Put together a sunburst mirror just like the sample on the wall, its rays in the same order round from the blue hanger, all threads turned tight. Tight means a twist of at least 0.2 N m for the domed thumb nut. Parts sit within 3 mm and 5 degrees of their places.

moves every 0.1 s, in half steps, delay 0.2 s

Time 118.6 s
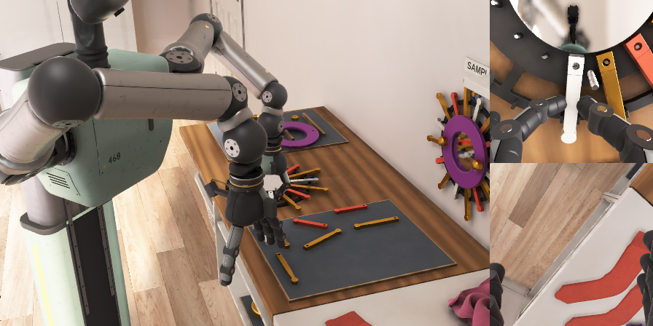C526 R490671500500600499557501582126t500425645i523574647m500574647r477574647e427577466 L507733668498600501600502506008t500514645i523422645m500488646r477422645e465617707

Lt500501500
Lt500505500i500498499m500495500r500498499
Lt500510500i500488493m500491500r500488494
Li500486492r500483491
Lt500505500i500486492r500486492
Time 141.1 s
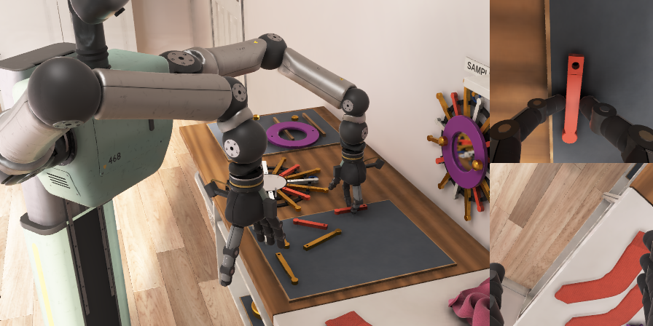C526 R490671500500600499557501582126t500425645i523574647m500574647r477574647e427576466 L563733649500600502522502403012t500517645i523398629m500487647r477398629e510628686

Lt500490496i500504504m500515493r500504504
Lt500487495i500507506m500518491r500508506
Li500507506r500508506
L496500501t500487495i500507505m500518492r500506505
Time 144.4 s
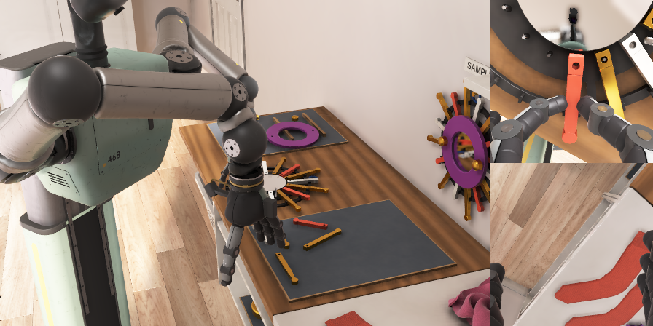C526 R490671500500600499557501582126t500425645i523574647m500574647r477574647e427576466 L488730675498600502574502433007t500514644i523422645m500489646r477422645e442612708

L498508500
L498508498
L498506500
L498504500
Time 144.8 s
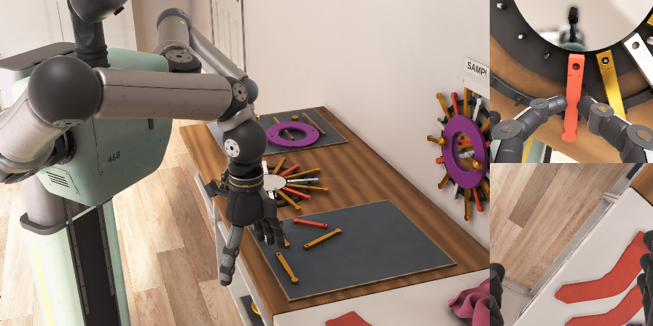C526 R490671500500600499557501582126t500425645i523574647m500574647r477574647e427576466 L488731675498600502574502433007t500514644i523422645m500489646r477422645e443612708

L498504500
hold
hold
hold
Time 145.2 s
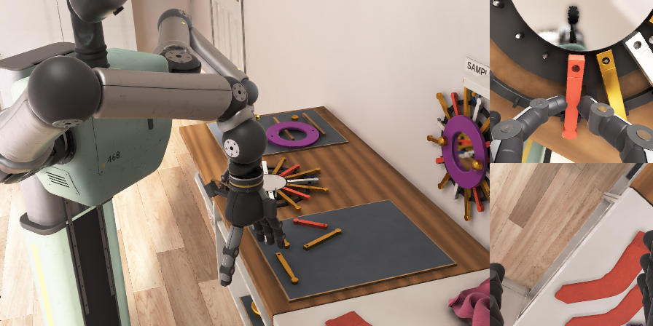C526 R490671500500600499557501582126t500425645i523574647m500574647r477574647e427576466 L488732675499600502574502433007t500514644i523422645m500489646r477422645e444613708

hold
Lt500491497m500514494
Lt500497499m500505498
L498500500t500501500m500499500
hold
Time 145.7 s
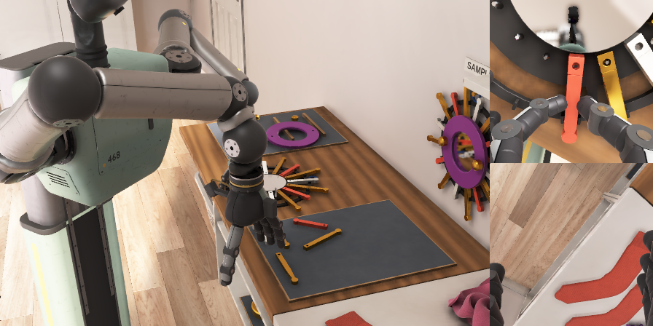C526 R490671500500600499557501582126t500425645i523574647m500574647r477574647e427576466 L488733675498600502574502433008t500514645i523422645m500489646r477422645e444613708

Lt500501500
Lt500502500m500500499
Lt500504500m500498500
Lt500509500i500492496m500492499r500492496
Lt500513501i500484491m500489500r500486492
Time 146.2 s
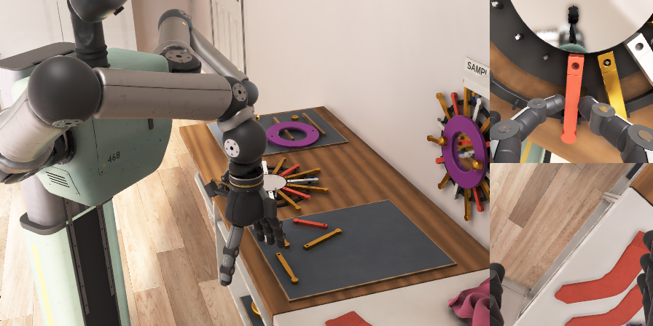C526 R490671500500600499557501582126t500425645i523574647m500574647r477574647e427576466 L488733675498600502574502433011t500515644i523422645m500487647r477422645e444613708

Lt500513501i500483490m500492500r500486492
Lt500512501i500485490r500487491
Li500490492r500488492
Lt500507500i500493494r500490493
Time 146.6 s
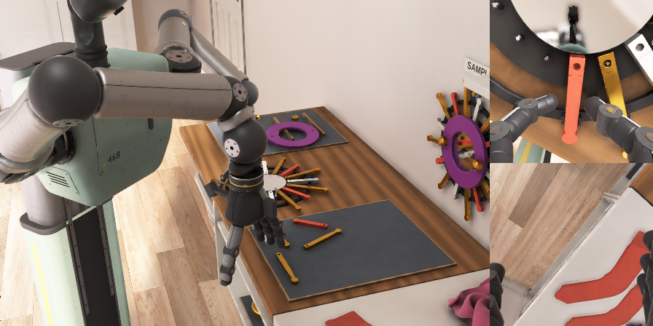C526 R490671500500600499557501582126t500425645i523574647m500574647r477574647e427576466 L488733675498600502574502433027t500523644i523409638m500478646r477411639e444613708

Lt500502500
L500498498t500501501
L500496498r500499499
L498494498t500500501r500498498
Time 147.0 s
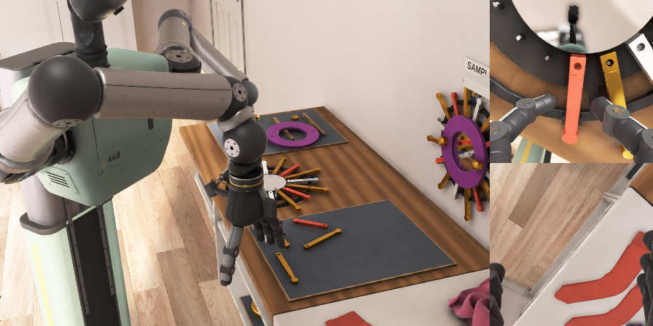C526 R490671500500600499557501582126t500425645i523574647m500574647r477574647e427576466 L488733675498600502574502433034t500529644i523399630m500477646r477398630e444613708

L498490500t500500501
L498482500e489496498
L496468501t500498500
L496454499t500497499r500497497
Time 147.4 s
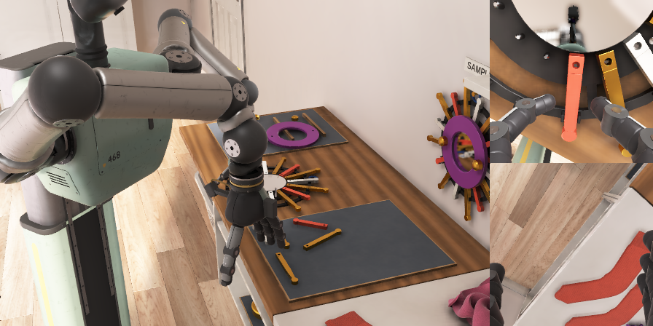C526 R490671500500600499557501582126t500425645i523574647m500574647r477574647e427576466 L488732675499600502574502433033t500528645i523398630m500477646r477399631e443612708

L496446499t500497499
L498446498t500497500e480474492
L496458501t500498500
L498470500
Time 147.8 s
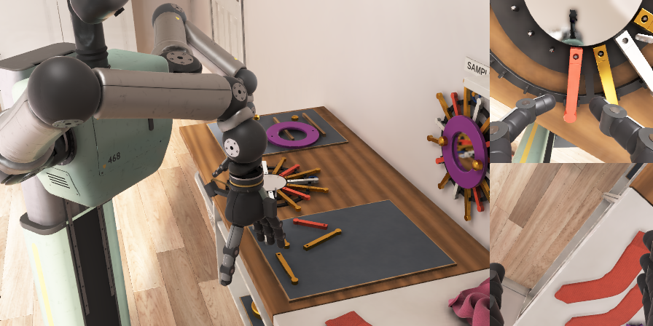C526 R490671500500600499557501582126t500425645i523574647m500574647r477574647e427577466 L488723675499600502574502433031t500526645i523398630m500477646r477399631e439608707

L498484500
hold
hold
hold
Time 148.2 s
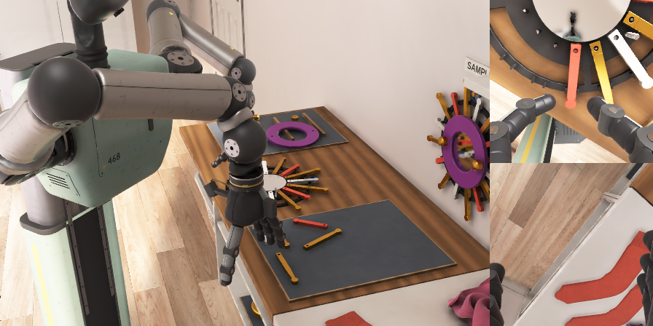C526 R490671500500600499557501582126t500425645i523574647m500574647r477574647e427577466 L488717675499600502574502433029t500524645i523398629m500477646r477399631e436604706

hold
B498501500
B493505499
B485510497
B477516496
B469521495
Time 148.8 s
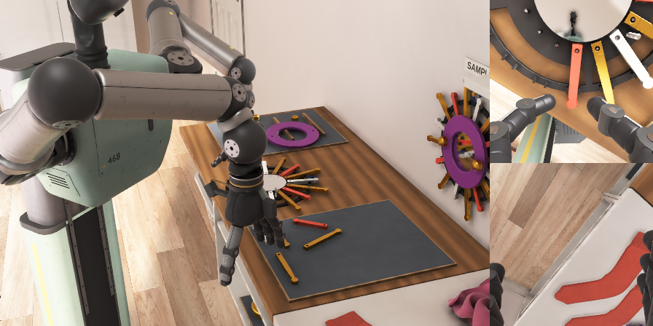C526 R490671500500600499558501582126t500425645i523574647m500574647r477574647e426577468 L488716676498600502574503433029t500524645i523398629m500477646r477399631e436604707

B462526494
B457529493
B452533493
B449535492
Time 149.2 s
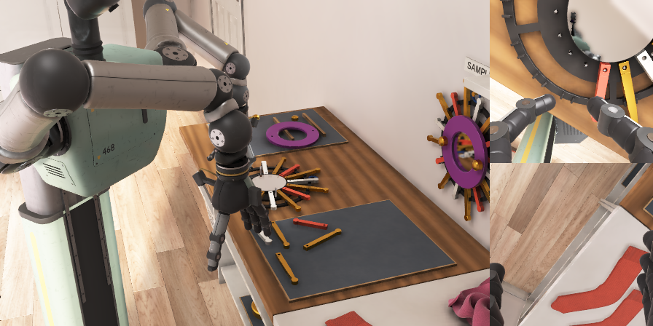C526 R483671514500600499559501581126t500425645i523574647m500574647r477574647e419576481 L483716689499600502573502432029t500524645i523398629m500477646r477399631e432604720

B446537491
B443539491
B442540491
B443539491
